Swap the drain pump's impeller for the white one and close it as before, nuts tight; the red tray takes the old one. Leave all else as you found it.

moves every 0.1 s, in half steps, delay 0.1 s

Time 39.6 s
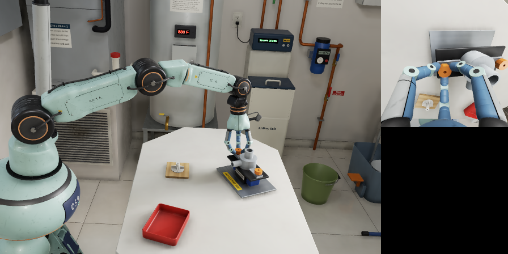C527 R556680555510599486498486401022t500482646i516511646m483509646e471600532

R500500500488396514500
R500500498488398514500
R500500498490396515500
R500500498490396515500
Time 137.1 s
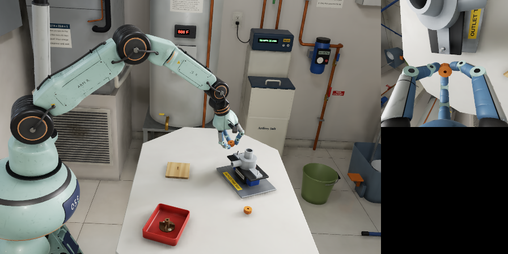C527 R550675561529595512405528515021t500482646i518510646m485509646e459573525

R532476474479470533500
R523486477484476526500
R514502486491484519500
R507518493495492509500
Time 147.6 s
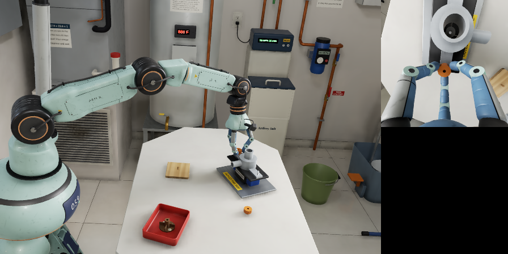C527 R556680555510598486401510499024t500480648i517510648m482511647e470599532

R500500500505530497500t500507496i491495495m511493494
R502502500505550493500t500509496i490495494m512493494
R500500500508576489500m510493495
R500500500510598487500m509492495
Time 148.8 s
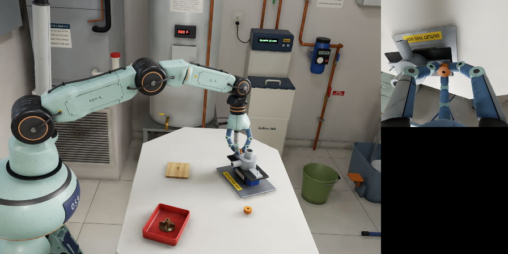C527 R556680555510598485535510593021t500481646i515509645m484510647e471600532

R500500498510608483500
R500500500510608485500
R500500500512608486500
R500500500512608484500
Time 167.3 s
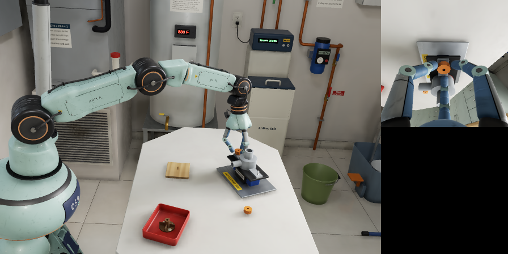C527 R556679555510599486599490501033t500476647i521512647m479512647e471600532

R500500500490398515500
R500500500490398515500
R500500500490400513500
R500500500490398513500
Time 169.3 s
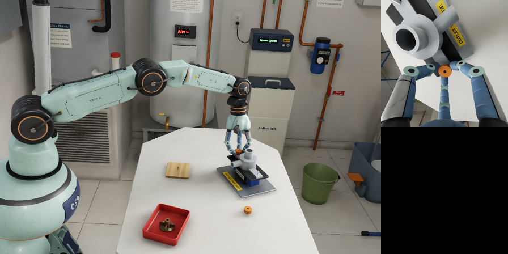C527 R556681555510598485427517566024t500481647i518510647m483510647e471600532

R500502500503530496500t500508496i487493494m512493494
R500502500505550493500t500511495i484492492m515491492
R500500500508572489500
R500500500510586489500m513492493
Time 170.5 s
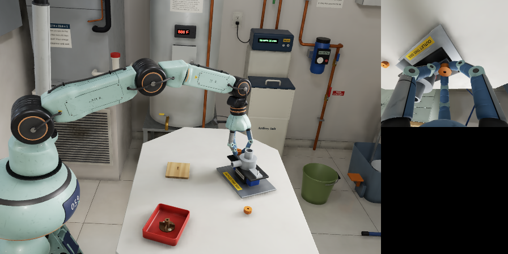C527 R556681555510598485573503568021t500482646i518508646m484509647e471601532

R504502501510596485500
R506502501510596485500i484496493m514491492
R506502501510594485500
R506502501510596485500
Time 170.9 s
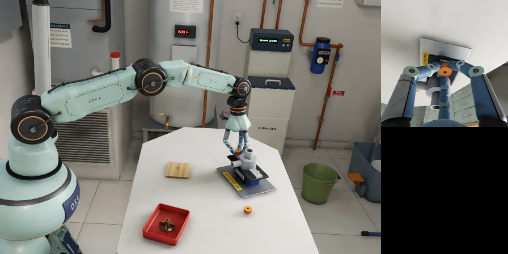C527 R556681555509599486600491502021t500482646i517509647m484509647e471601532

R506500499508596485500
R506500499508590485500i485493493m515493492
R506502499506556489500
hold
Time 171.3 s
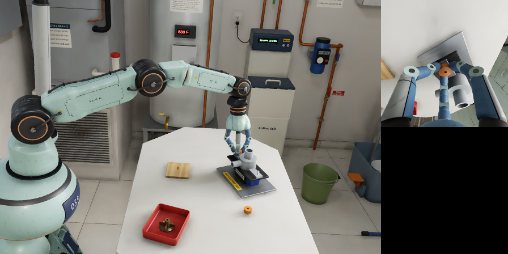C527 R555681555509599486576484437021t500483646i517510647m483508647e471601532

hold
hold
R504502499503534494500t500511495i481492490m518491490
R504502499506568489500t500512494i481492489m519491489
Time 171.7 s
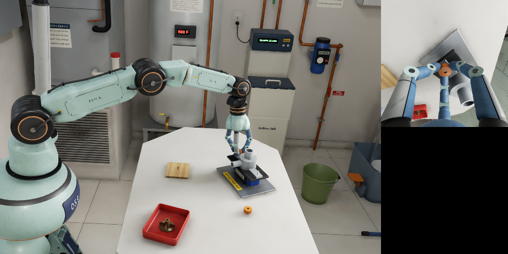C527 R555681555510599486568483428021t500482646i517509647m484509647e471601532

R504502499506570489500i480492489
R505500497505556491500i479493489m518489489
R505500497503544492500t500511495i478495489m517487489
R505500497503532494500i478497489m515485489
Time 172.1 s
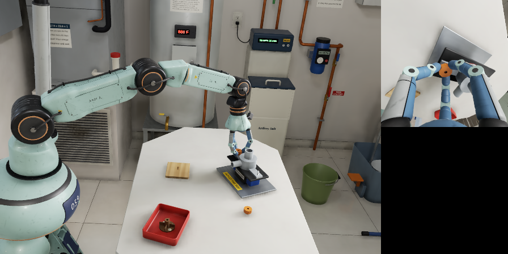C527 R556681556510599486530484406020t500483645i518506647m486512646e471600532

R502500498501518496500
R503500496500506498500i477499490m514484490
hold
Ri476500489m514483490
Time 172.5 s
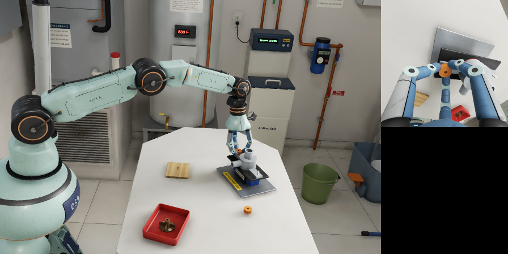C527 R556681556510598486515484402020t500483645i518505647m486512646e471600532

Rt500508497i483496492m512489493
R502498498t500503499i494500498m504496498
R502496498t500499500i501501500m499501500
R502496498t500497500i503502500m497502500
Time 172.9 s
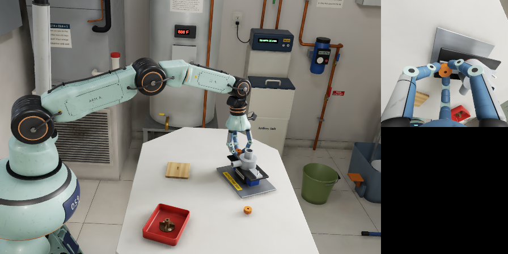C527 R556681555510599486515485402021t500482646i518505647m485512646e471600532

R502492498t500496500i504503500m496502500
R500476498
R498460498
R499448496500496498500t500499500i502503500m498500500
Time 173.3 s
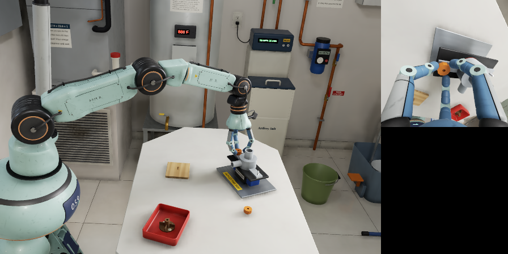C527 R556678555510598486515484402030t500478646i522508647m482514646e470599532

R500444486501488496500t500498501i500503500m498499500
R501452462502468488500i500503500m498499500
R501464439503450478500t500498501i499502500m498499500
R497472421500436472500
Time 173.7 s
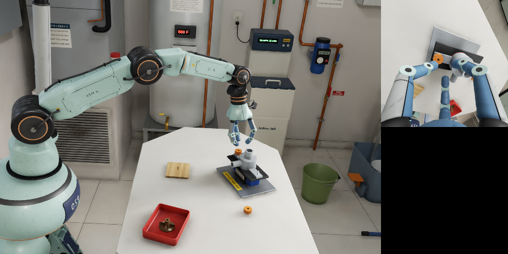C527 R557668551516598488525484405033t500476646i523511647m480514647e467587528

R497478411495428467500t500499500i500501500m499499500
R497484409489426464500
R499488407484428469500
R503502406474428486500
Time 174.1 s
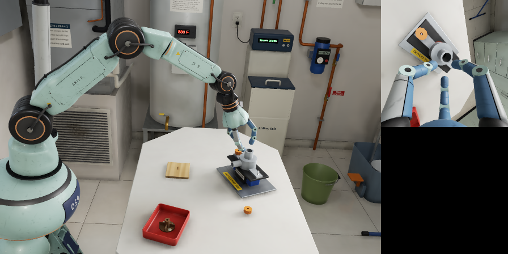C527 R557662533543590501565470430035t500475647i522512647m478513647e455564514

R509518408465428505500
R512530419462434523500
R512534429465442535500
R510538433468446542500
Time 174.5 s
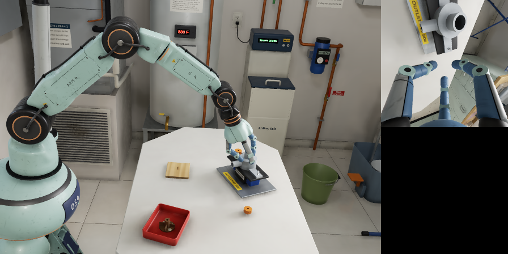C527 R558665513540592503590462480035t500475647i522512647m478513647e457564505

R509538435472446542500
R511540435478444543500
R511544439482446542500
R507558454488462531500
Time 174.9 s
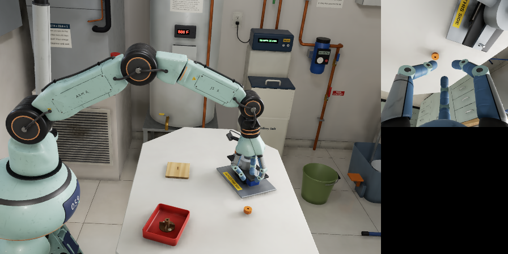C527 R559673498509599494597493525035t500475647i522512647m478513647e470584501

R504570474493478519500
R501560490497490508500
R500542498
R500520500
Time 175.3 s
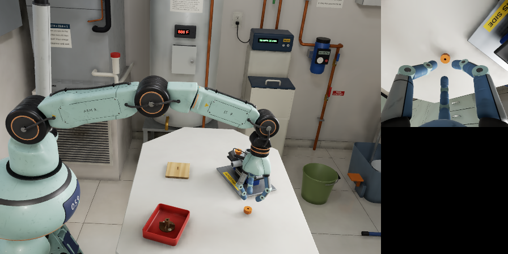C527 R559686491494599489589511544035t500475647i522512647m478513647e478604499

hold
hold
hold
hold
R500516498
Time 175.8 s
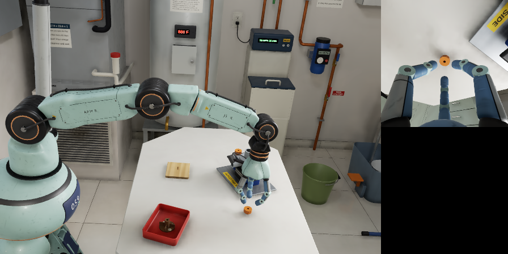C527 R559689491494599488589510544035t500475647i522512647m478513647e478605499

R499530496
R497536495500500502500
R498534498
R500532500
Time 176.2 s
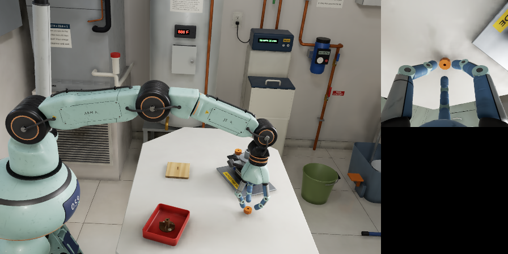C527 R559694491494599488589511544035t500475647i522512647m478513647e479608499

R500524500
R500514500
R500504500
Ri500501500
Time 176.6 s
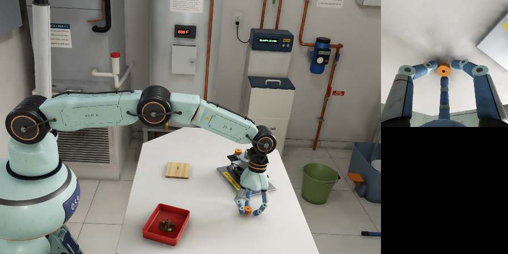C527 R559699491493599488589511544035t500475647i522512647m478513647e479611499

Ri500501500
Rt500505500i495498500m504498500
hold
Rt500505500m504498500
Rt500505500i496498500m504497500
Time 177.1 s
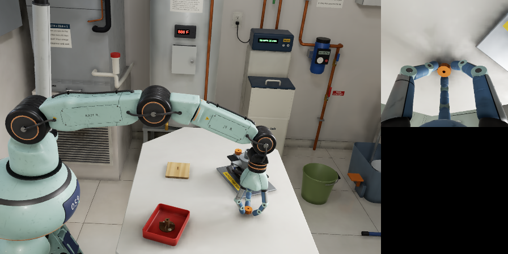C527 R559699491493599488589511544028t500478647i519511647m480511647e479611499

Rt500505500i496497500m504497500
Rt500502499i497498499m503498499
Rt500506496i492495495m509495495
Rt500511494i486492492m514492492
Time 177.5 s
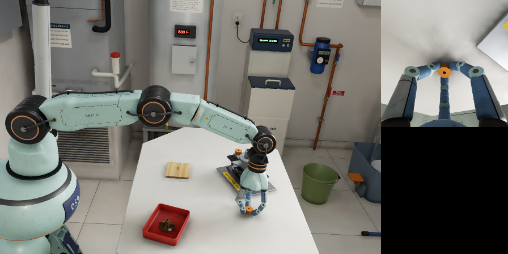C527 R559699491493599488589511544024t500481647i517510647m482510647e479611499

Rt500512494i485492492m515491491
Rm514492492
Rt500511495
hold
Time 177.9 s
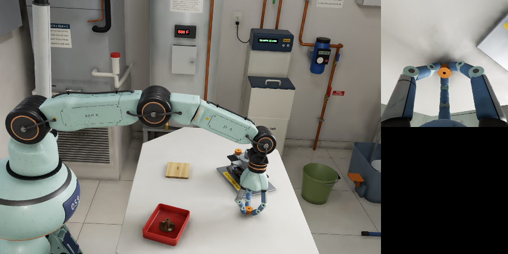C527 R559700491493599488589511544021t500482646i516509646m483510646e479611499

hold
R500480502500498498500
R501460504501490496500
R504452517504466486500
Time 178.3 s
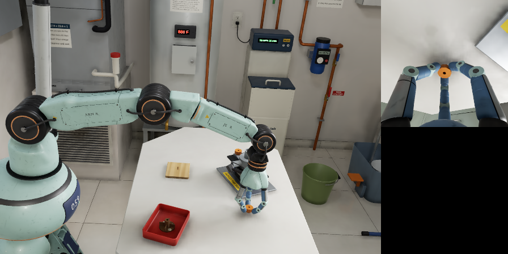C527 R559695491495599488588510547021t500482646i516509646m483510646e479607499

R504460529506440475500
R505458535503424466500
R507460537497420463500
R508460540491418462500
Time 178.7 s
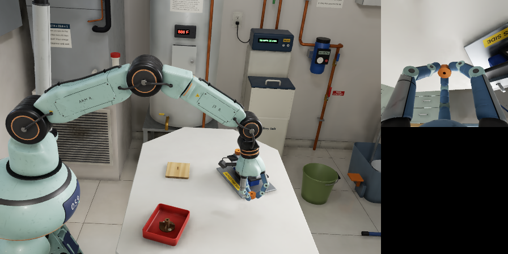C527 R561687497519598493559494581021t500482646i516509646m483510646e472588500

R510460542485418464500
R512462544477414475500
R514464544469414490500i485494493m514491493
R519468547467412507500
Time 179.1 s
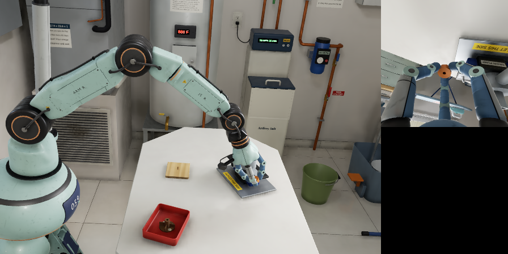C527 R564679507541591501497500600021t500482646i516509646m483510646e465575502

R523472550467412521500
R523474548472410528500
R520476545476412529500
R517486537482428524500
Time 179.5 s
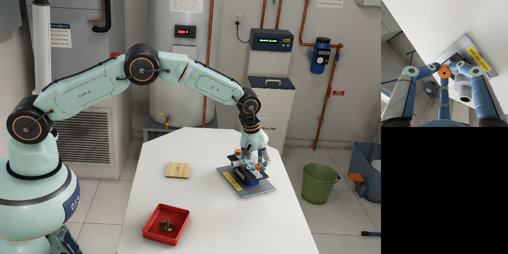C527 R569672519522598502428514568021t500482646i515509646m483510646e471587508

R512500526490448517500
R506516515495472509500
R501524504
R500518498
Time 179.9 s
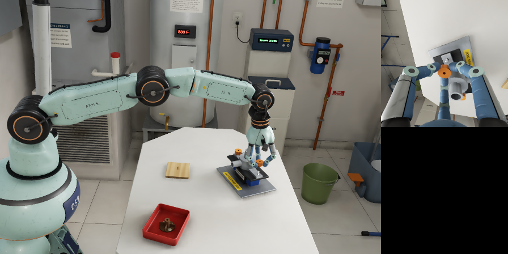C527 R570674522513599501413510548021t500482646i515509646m483510646e476600510

hold
hold
Rt500510496m515492492
hold
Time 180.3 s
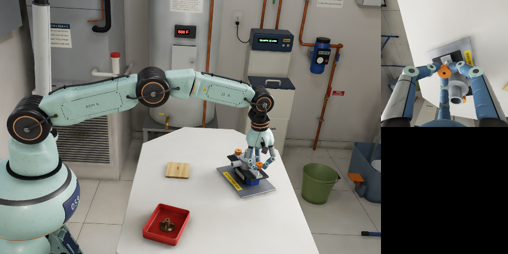C527 R570675522513599501413511548021t500482646i515509646m483510646e476601510

hold
hold
R500502498
R499506494
R499508494
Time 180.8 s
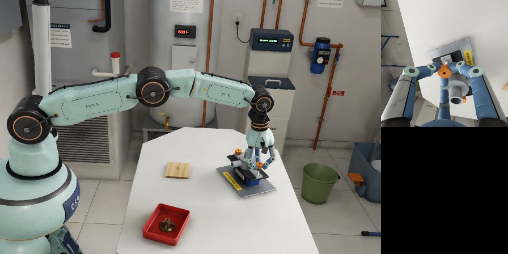C527 R570675522513599501413511549021t500482646i516509646m483510646e476601510

R500508498
R500510500
R500510500
R500510500
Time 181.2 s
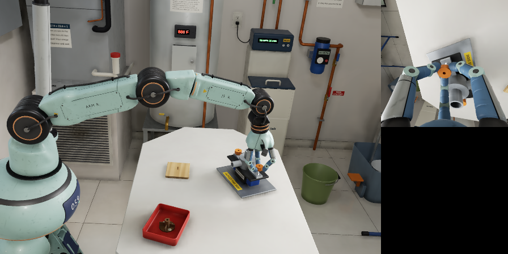C527 R570677521513599501413511549021t500482646i516509646m483510646e476601510

R500510500
R500510500
hold
hold
